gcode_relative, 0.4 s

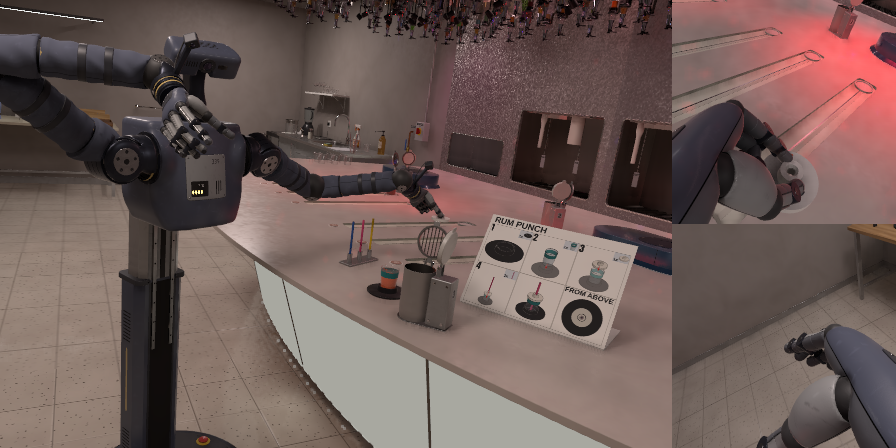R 449 -236 486, 70 43 -56, 48 -87 -7, 96, tips 15 -12 123, 21 106 124, 4 106 125, -13 107 122, -28 104 102. L 361 853 210, 62 42 -66, 57 -82 0, 9, tips 16 -29 124, 16 -61 126, 7 -46 63, -10 -43 56, -22 -42 51. Base. Camera 1241 -877 584, -60 77 -23, 77 63 10

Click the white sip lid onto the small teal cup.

T2 G91 G1 X0.0 Y0.0 Z0.0 A0.0 B0.0 C0.0 S0.0
M100 (base) -117.4 0.2 -0.2
